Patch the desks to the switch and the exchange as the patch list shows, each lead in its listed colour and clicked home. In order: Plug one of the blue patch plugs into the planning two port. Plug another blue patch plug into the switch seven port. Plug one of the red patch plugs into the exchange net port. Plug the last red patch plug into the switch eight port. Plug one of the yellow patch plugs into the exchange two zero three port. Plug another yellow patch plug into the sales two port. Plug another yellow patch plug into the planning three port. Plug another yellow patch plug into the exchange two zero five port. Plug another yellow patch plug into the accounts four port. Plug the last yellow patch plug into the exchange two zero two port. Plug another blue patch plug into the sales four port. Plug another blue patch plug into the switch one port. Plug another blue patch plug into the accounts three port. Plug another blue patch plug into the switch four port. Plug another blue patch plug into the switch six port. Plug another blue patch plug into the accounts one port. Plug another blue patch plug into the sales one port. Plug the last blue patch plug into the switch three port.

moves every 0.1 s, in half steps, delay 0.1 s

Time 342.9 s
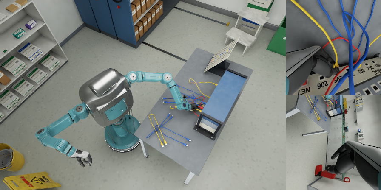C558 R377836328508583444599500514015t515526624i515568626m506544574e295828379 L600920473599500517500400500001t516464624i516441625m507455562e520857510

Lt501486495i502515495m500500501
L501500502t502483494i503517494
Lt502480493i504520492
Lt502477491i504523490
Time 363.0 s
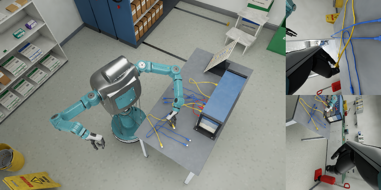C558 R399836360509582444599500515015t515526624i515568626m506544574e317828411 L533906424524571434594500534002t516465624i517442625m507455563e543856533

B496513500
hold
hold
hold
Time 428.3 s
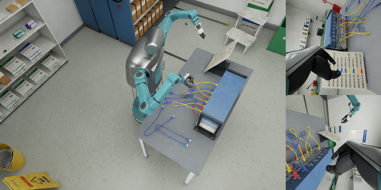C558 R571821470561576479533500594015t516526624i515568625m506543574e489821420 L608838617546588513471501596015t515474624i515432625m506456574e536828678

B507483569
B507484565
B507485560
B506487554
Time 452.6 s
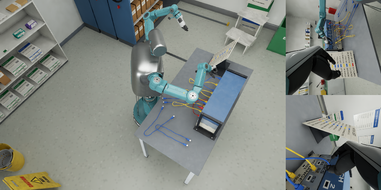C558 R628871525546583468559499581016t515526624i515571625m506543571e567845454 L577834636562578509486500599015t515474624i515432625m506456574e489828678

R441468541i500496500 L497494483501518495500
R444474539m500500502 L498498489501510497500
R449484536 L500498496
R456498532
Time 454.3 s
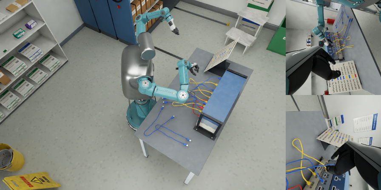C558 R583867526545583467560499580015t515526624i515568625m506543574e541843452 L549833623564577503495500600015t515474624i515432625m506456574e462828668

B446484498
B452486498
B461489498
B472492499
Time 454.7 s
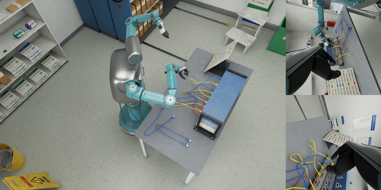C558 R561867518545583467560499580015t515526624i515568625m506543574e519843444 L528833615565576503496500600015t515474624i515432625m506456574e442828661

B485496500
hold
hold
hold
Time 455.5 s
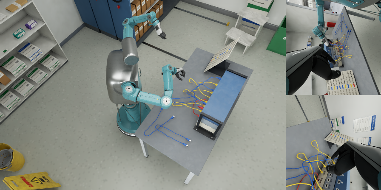C558 R558867517545583467560499580015t515526624i515568625m506543574e515843443 L525833614564576503496500600015t515474624i515432625m506456574e438828660

R487508489500494500500
R476518479500486500500
R472524472500478500500
R471524470499472498500
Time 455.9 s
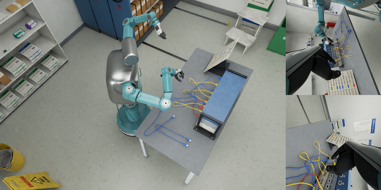C558 R554870513548583471552499585015t515526624i515568625m506543574e513846436 L525833614564576503496500600015t515474624i515432625m506456574e438828660

R467524471499468498500
R463526468500464500500
R461530465500464500500
R462530462500464500500
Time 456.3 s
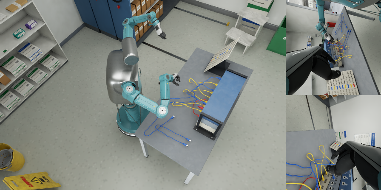C558 R547876507555582484529499596015t515526624i515568625m506543574e504849421 L525833614564576503496500600015t515474624i515432625m506456574e438828660

R463530464498464501500
R463530464498462501500
R462530466500462500500
R464528465500464500500
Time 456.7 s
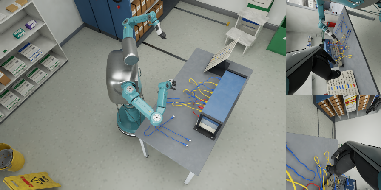C558 R539882500558582499502500600015t515526624i515568625m506543574e492848408 L525833614564576503496500600015t515474624i515432625m506456574e438828660

R465528467500464500500
R467528466500464500500
R467528466499464498500
R469526467499464498500
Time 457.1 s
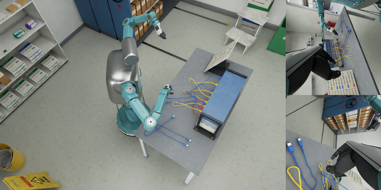C558 R531888493557581514476500597015t515526624i515568625m506543574e481846400 L525833614564576503496500600015t515474624i515432625m506456574e438828660

R468528468500462500500
R468528468500462500500
R467528466500462500500
R467528466502462499500
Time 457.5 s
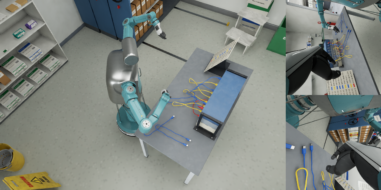C558 R524894487551581529451500587015t515526624i515568625m506543574e473844395 L525833614564576503496500600015t515474624i515432625m506456574e438828660

R467530466501462497500
R467532466499464498500
R469534470500464500500
R471536470500462500500
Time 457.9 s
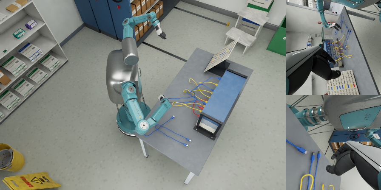C558 R516900480542580542430500571015t515526624i515568625m506543574e469845394 L525833614564576503496500600015t515474624i515432625m506456574e438828660

R473538474502464499500
R477540476502468499500e506506503
R482542480500472500500
R487544485499476498500
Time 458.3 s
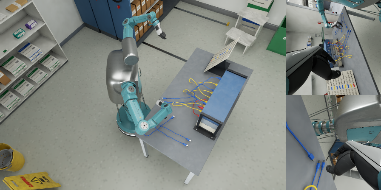C558 R511908476532579552415500552015t515526624i515568625m506543574e470847395 L525833614564576503496500600015t515474624i515432625m506456574e438828660

R490550490497486499500
R493548492498494501500
R495530496
hold
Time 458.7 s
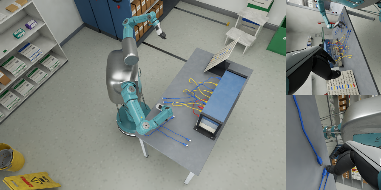C558 R509917474528580554411499546015t515526624i515568625m506543574e471850396 L525833614564576503496500600015t515474624i515432625m506456574e438828660

hold
R500500500
hold
hold
R501500502
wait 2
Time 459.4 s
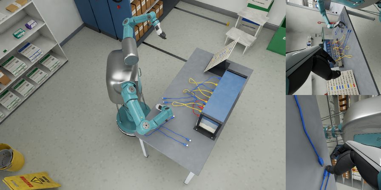C558 R509918474528580554411500546015t515526624i515568625m506543574e471850396 L525833614564576503496500600015t515474624i515432625m506456574e438828660

hold
R502518499503504498500
R503534501506506494500
R501540502
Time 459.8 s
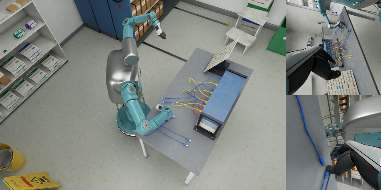C558 R510921474530578555412500548015t515526624i515568625m506543574e471852396 L525833614564576503496500600015t515474624i515432625m506456574e438828660

R500534500
R500528500
R500522500
R500514500
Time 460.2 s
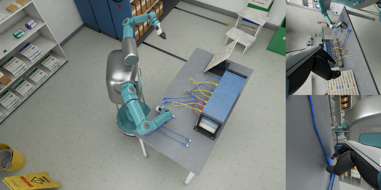C558 R510927474531577555413501549015t515526624i515568625m506543574e471855397 L525833614564576503496500600015t515474624i515432625m506456574e438828660

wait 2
Rt500503500i500497500
Rt501512497i502488497m500500498
Rt502521494i503479493m500500497
Rt502523492i503477491m500500497
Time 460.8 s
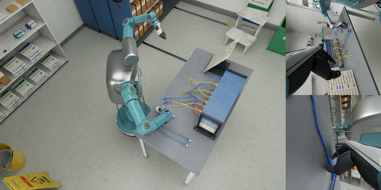C558 R510928474531578555413501549005t516532623i516562624m506543573e472855397 L525833614564576503496500600015t515474624i515432625m506456574e438828660

Rt501517494i502484494m500500497
Rt501512497i502489497m500500497
Rt501512496i502488496m500500497
Rt501514495i502486495m500500497
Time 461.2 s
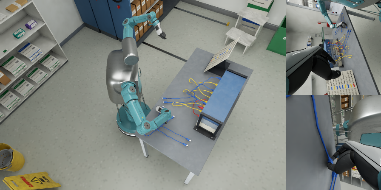C558 R510928474531578555413501549002t515535623i516560624m506543569e472855397 L525833614564576503496500600015t515474624i515432625m506456574e438828660

Rt502516495i503484495m500500497
Ri503484494m500500497
Rt502517495i503483494m500500497
Rt502519493i503481492
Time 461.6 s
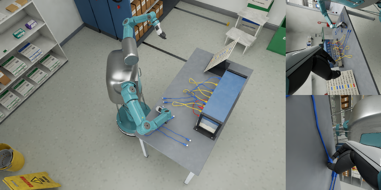C558 R510928474531578555413501549002t516535623i517559624m506543565e472855397 L525833614564576503496500600015t515474624i515432625m506456574e438828660

Ri503480492m500501498
Rt502520492i503479491
R499498498t503523491i503476490
R499478498t503524490i504476489m500501499
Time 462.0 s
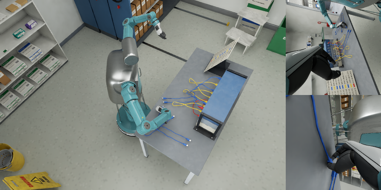C558 R510928474531578555413501549002t515535623i516559624m507544563e471855397 L525833614564576503496500600015t515474624i515432625m506456574e438828660

R499456498
R500436496
R500422496
R500410496
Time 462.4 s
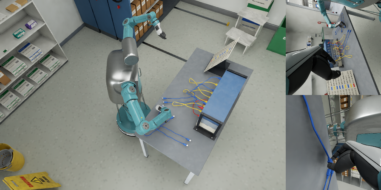C558 R510917474531578555413501549002t515535623i516559624m507545562e469849395 L525833614564576503496500600015t515474624i515432625m506456574e438828660

R502402496e489458488
R506396499503504501500
R510392501503508501500
R513392502501514502500
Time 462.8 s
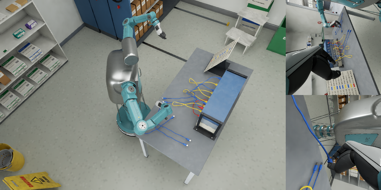C558 R510896473532577554414501551002t515535623i516559624m507545562e465841392 L525833614564576503496500600015t515474624i515432625m506456574e438828660

R517394506500522500500
R526402513500530500500
R532410519501534502500
R539430524501536502500
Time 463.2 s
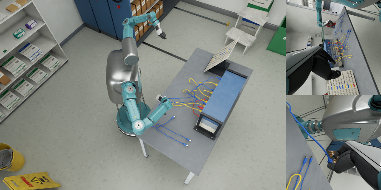C558 R515874474541578547424501565002t515535623i516559624m507545562e464836391 L525833614564576503496500600015t515474624i515432625m506456574e438828660

R543450526500538500500
R546468529500538500500
R546478529503538501500
R548488528503538501500e529494511
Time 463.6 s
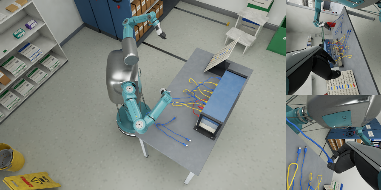C558 R525865480552578534445500583002t515535623i516559624m507545562e470836393 L525833614564576503496500600015t515474624i515432625m506456574e438828660

R548492528500540500500
R548496528500540500500
R550502527500538500500
R552506523500538500500
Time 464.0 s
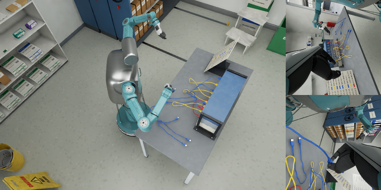C558 R535863485559579519470500595002t515535623i516559624m507545562e478835397 L525833614564576503496500600015t515474624i515432625m506456574e438828660

R552510523500538500500
R555514524500538500500
R557518523500540500500
R559524522500540500500
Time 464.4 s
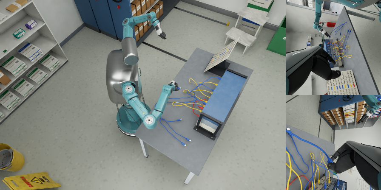C558 R547865489562579502497500600002t515535623i516559624m507545562e488837403 L525833614564576503496500600015t515474624i515432625m506456574e438828660

R561528522500538500500
R565534520500538500500
R571540519500540500500e551520553
R578546515500540500500
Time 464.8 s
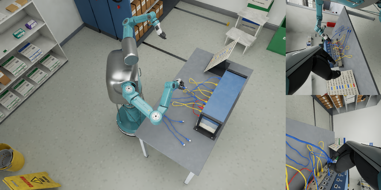C558 R560871493559579485525499597002t515535623i516559624m507545562e499841414 L525833614564577503496500600015t515474624i515432625m506456574e438828660

R584548509500538500500
R590552499498536501500
R594554490498532501500
R592556479500522500500
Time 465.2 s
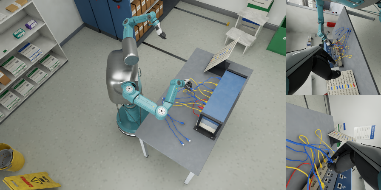C558 R578881494552580470550500586002t515535623i516559624m507545562e508847426 L525833614564576503496500600015t515474624i515432625m506456574e438828660

R587554471500512500500
R578548467
R568540466499502498500
R557534467e506504519
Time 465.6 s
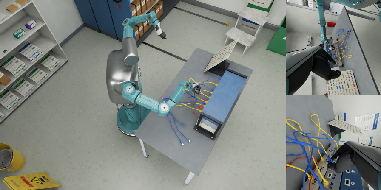C558 R596891489550580466557499582002t515535623i516559624m507545562e510850433 L525833614564576503496500600015t515474624i515432625m506456574e438828660

R548530468e508500518
R541524472
R531520478
R518510487
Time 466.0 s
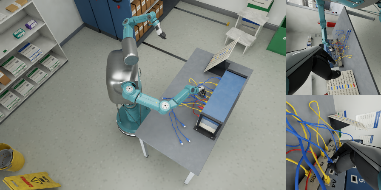C558 R606897483550579465558499582002t515535623i516559624m507545562e512850437 L525833614564576503496500600015t515474624i515432625m506456574e438828660

hold
hold
hold
hold
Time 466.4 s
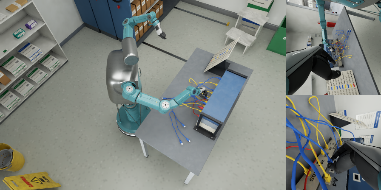C558 R607897482550579466557499582002t515535623i516559624m507545562e512850437 L525833614564576503496500600015t515474624i515432625m506456574e438828660

hold
hold
hold
hold
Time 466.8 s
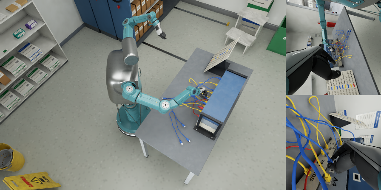C558 R607897482550579465557499582002t515535623i516559624m507545562e512850437 L525833614564576503496500600015t515474624i515432625m506456574e438828660

hold
R503502498
R504502495502502499500
R506502494502504499500
R506502494502504499500
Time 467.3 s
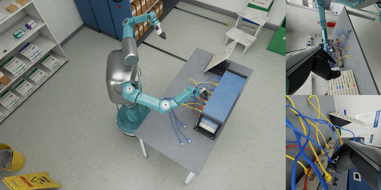C558 R608898481550579465559498581002t515535623i516559624m507545562e512851437 L525833614564576503496500600015t515474624i515432625m506456574e438828660

R507502496
R509500495
R510500494
R510500494
